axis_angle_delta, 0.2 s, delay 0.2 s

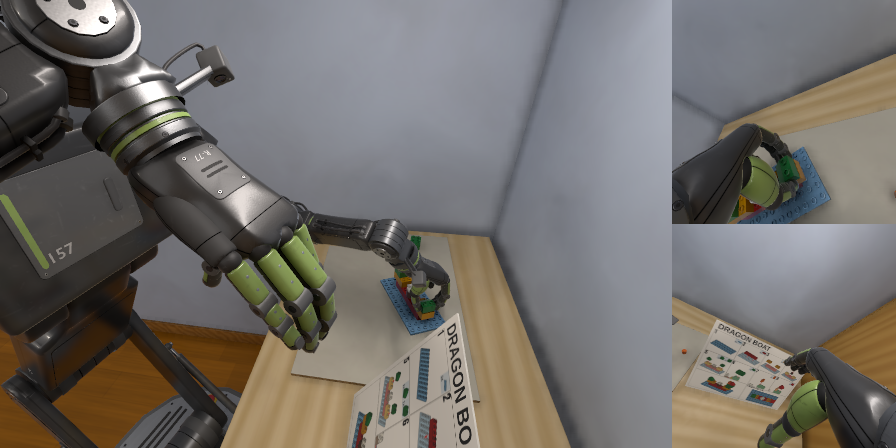R 463 -61 438, 0 0 -100, 100 0 0, 96, tips 15 -12 123, 21 106 124, 4 106 125, -13 107 122, -28 104 102. L 571 361 69, 1 -1 -100, -77 -64 0, 26, tips 15 -25 124, 23 -65 125, 7 -65 124, -10 -43 56, -22 -42 51. Base. Camera 611 -230 648, -35 77 -54, 91 41 -1

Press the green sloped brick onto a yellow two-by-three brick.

right position: 0.2 0.2 0.0
left position: 0.1 0.1 0.4; rotation: -0.11 0.99 0.11 1.1; gripper: 1.1; thumb: 0.3 -2.5 -0.8; index: -0.1 1.2 -0.3; middle: -0.1 1.1 -0.4; ring: 0.0 0.1 0.0; little: 0.0 0.0 0.0
base: 0.0 0.0 0.0
